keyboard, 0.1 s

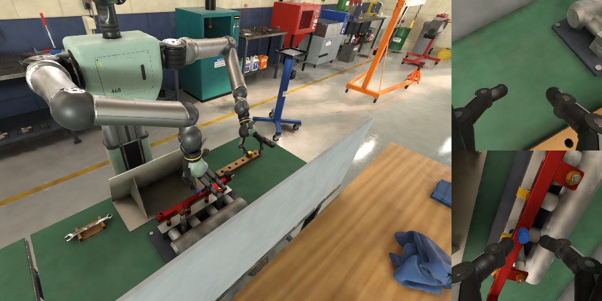R -74 656 600, 9 100 -3, 92 -9 -37, 29, tips 0 -24 145, 23 102 130, 0 23 147, -23 102 130. L 172 689 878, 27 67 -69, -96 21 -17, 45, tips 0 32 145, 23 -99 132, 0 -31 147, -23 -103 129. Base. Camera 833, 3 61 79, 100 -5 0

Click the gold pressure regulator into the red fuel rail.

R> a2 r19 s2 k1 l1 L> d1 f2 w18 e1 j2
